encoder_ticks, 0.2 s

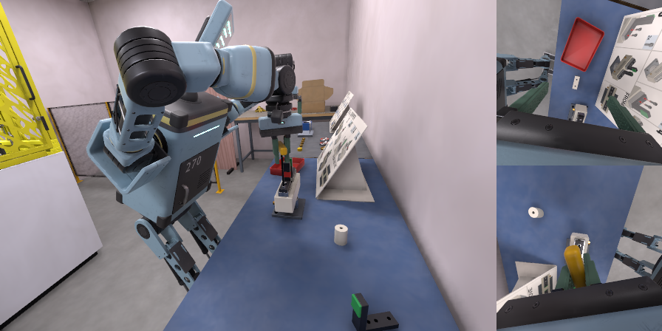R joints 153 24 -113 102 -57 79 133, 455 -92 214, 1 -1 -100, -91 -42 0, 17. L joints 145 56 -89 118 118 -104 -20, 383 253 271, 0 -1 -100, 100 6 0, 110. Torso joints 426. Base. Camera 614 -677 430, -39 85 -35, 92 38 -10
3785,2321,762,3206,1395,2949,3559,17,3697,2686,1041,3390,3396,860,1816,110,426,0,0,2048

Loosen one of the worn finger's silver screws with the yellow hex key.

3736,2342,823,3210,1355,2988,3250,0,3698,2686,1041,3391,3396,859,1816,110,426,0,0,2048
